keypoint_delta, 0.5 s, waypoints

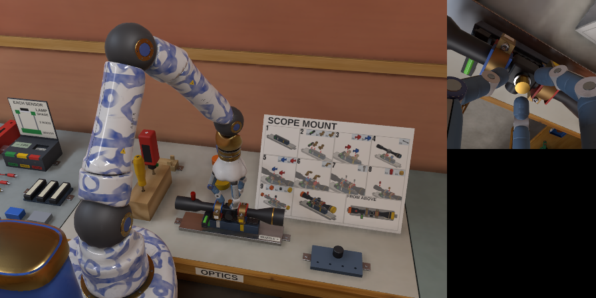R -3 800 900, 0 100 -2, 97 0 -23, 32, tips 0 -24 147, 21 12 146, -21 12 146. Base. Camera 915, -2 57 82, 100 3 0

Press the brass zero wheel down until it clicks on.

R520486493495500501504500499t500500500i500500500m501500500 B500500500
